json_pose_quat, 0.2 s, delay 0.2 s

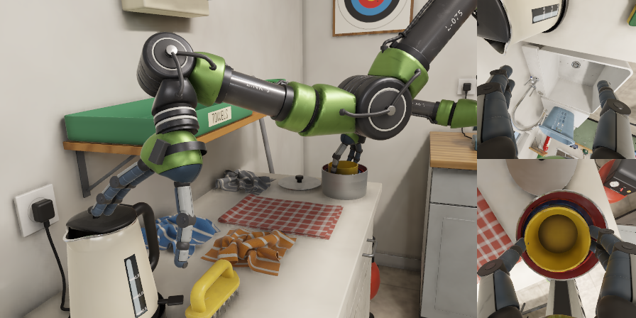R 435 -207 100, 26 -10 -96, -35 -94 0, 90, tips 0 -53 146, 12 54 147, -12 54 147. L 532 686 250, 33 34 -88, -94 6 -33, 126, tips 0 75 145, 12 -74 147, -12 -74 147. Base. Camera 176 1068 482, 44 -86 -26, -89 -44 -5
{"right": {"position": [0.435, -0.207, 0.100], "rotation": [0.024, 0.974, -0.176, 0.139], "gripper": 0.090, "thumb": [0.000, -0.053, 0.146], "index": [0.012, 0.054, 0.147], "middle": [-0.012, 0.054, 0.147]}, "left": {"position": [0.532, 0.686, 0.250], "rotation": [0.247, -0.685, 0.686, 0.004], "gripper": 0.126, "thumb": [0.000, 0.075, 0.145], "index": [0.012, -0.074, 0.147], "middle": [-0.012, -0.074, 0.147]}, "base": [0.000, 0.000, 0.000]}

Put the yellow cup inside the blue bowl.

{"right": {"gripper": 0.094, "thumb": [0.000, -0.056, 0.145], "index": [0.012, 0.057, 0.147], "middle": [-0.012, 0.057, 0.147]}, "left": {"rotation": [0.248, -0.685, 0.686, 0.003]}}
